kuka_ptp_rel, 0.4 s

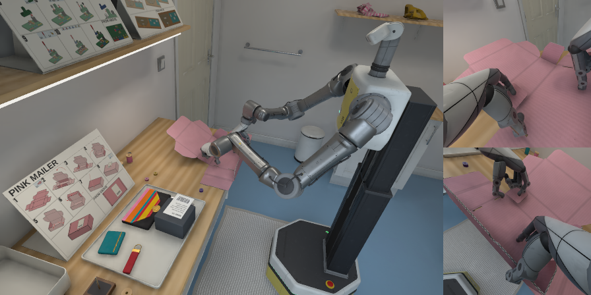R joints 35 24 -47 104 38 -86 48, 566 -40 33, -36 8 -93, 90 30 -33, 49, tips 11 5 133, 16 91 139, 7 49 68, -11 46 60. L joints 30 21 -26 88 47 -59 7, 691 97 22, -6 -33 -94, -86 49 -12, 28, tips 15 -20 122, 17 -82 123, 7 -47 80, -11 -43 71. Torso joints 819. Base. Camera 378 1204 851, 20 -81 -55, -96 -28 7

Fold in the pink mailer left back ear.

R: GRIP(34.5)
R: SET_thumb({thumb_x -0.4, thumb_y 0.6, thumb_z -0.6})
R: SET_index({index_x -0.1, index_y -0.9, index_z 0.0})
R: SET_middle({middle_x 0.0, middle_y -1.0, middle_z 1.1})
L: PTP_REL {A1 -1.32, A2 6.05, A3 5.85, A4 4.61, A5 20.07, A6 -2.47, A7 -9.40}
L: GRIP(28.5)
